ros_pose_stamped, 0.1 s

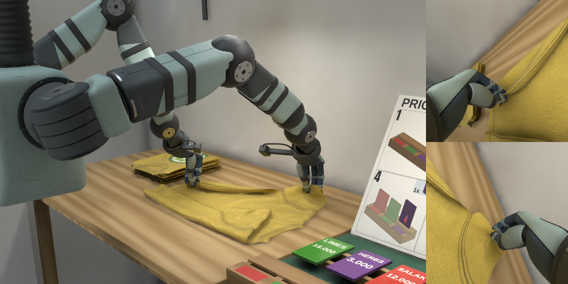R 670 -69 25, 3 2 -100, 83 56 4, 0, tips 14 42 100, 18 50 105, 4 48 105, -11 43 102. L 501 174 25, 4 2 -100, -85 -52 -5, 0, tips 12 -31 105, 18 -41 105, 3 -39 106, -11 -38 102. Base. Camera -193 -1066 465, 51 83 -23, 85 -53 -5
right_pose: {position: {x: 0.6695, y: -0.0695, z: 0.0247}, orientation: {x: 0.467, y: 0.884, z: 0.016, w: 0.008}}
right_gripper: {position: 0.0000}
right_thumb: {thumb_x: 0.0140, thumb_y: 0.0423, thumb_z: 0.0996}
right_index: {index_x: 0.0182, index_y: 0.0502, index_z: 0.1055}
right_middle: {middle_x: 0.0035, middle_y: 0.0476, middle_z: 0.1049}
right_ring: {ring_x: -0.0106, ring_y: 0.0429, ring_z: 0.1024}
left_pose: {position: {x: 0.5013, y: 0.1743, z: 0.0254}, orientation: {x: -0.871, y: 0.491, z: -0.012, w: 0.019}}
left_gripper: {position: 0.0000}
left_thumb: {thumb_x: 0.0121, thumb_y: -0.0307, thumb_z: 0.1051}
left_index: {index_x: 0.0178, index_y: -0.0414, index_z: 0.1053}
left_middle: {middle_x: 0.0029, middle_y: -0.0393, middle_z: 0.1062}
left_ring: {ring_x: -0.0110, ring_y: -0.0377, ring_z: 0.1020}
base: {forward: 0.0000, left: 0.0000, turn_left: 0.000}

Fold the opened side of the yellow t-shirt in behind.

right_pose: {position: {x: 0.6674, y: -0.0685, z: 0.0338}, orientation: {x: 0.475, y: 0.880, z: 0.019, w: 0.010}}
right_thumb: {thumb_x: 0.0177, thumb_y: 0.0643, thumb_z: 0.0854}
right_index: {index_x: 0.0168, index_y: 0.0272, index_z: 0.0943}
right_middle: {middle_x: 0.0041, middle_y: 0.0369, middle_z: 0.0996}
right_ring: {ring_x: -0.0106, ring_y: 0.0435, ring_z: 0.1024}
left_pose: {position: {x: 0.5038, y: 0.1754, z: 0.0298}, orientation: {x: -0.867, y: 0.499, z: -0.012, w: 0.019}}
left_thumb: {thumb_x: 0.0186, thumb_y: -0.0698, thumb_z: 0.0818}
left_index: {index_x: 0.0150, index_y: -0.0176, index_z: 0.0919}
left_middle: {middle_x: 0.0052, middle_y: -0.0269, middle_z: 0.0984}
